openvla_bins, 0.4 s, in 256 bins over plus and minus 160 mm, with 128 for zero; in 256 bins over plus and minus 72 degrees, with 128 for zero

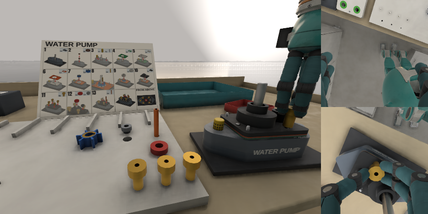R 244 -2 249, 1 95 30, -79 19 -58, 15, tips 0 -16 144, 12 16 146, -12 16 146. L -355 -193 -83, 0 95 31, 88 -15 46, 126, tips 0 75 145, 12 -74 147, -12 -74 147. Base. Head -29 18. Camera 188, 0 -95 -31

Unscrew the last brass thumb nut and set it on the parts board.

126 127 128 128 41 100 1 128 128 128 128 128 128 128 127 128 128 128 128 128 128 128 255 128 128 128 128 128 128 128 128 128 128 128 128 128 128
